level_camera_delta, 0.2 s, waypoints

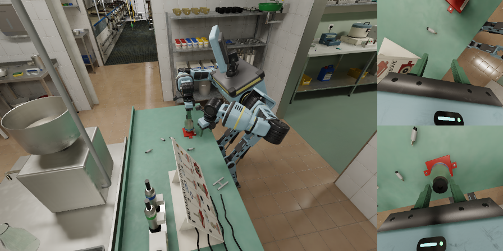R -17 719 1019, 1 100 0, -13 0 99, 46. L 81 678 789, -13 97 21, 85 -1 53, 58. Base. Camera 875, -2 62 78, 100 2 0

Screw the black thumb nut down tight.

R500501500499440500500 L500500501500500501500 B500500500
